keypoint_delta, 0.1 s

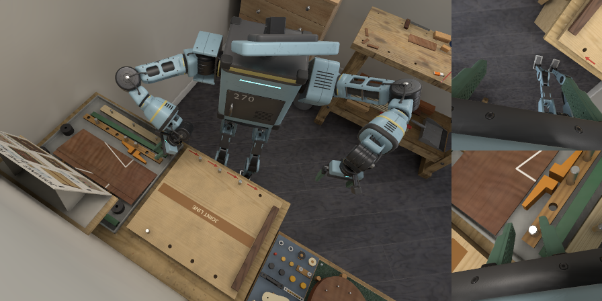R -230 1176 601, -65 73 -18, -26 1 97, 36. L 502 946 391, 0 100 0, -98 0 18, 110. Base. Camera 1267, 8 88 47, 100 -9 0

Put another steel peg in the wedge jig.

R496501503497500501499500502 L500501499501500501501500501 B500500500
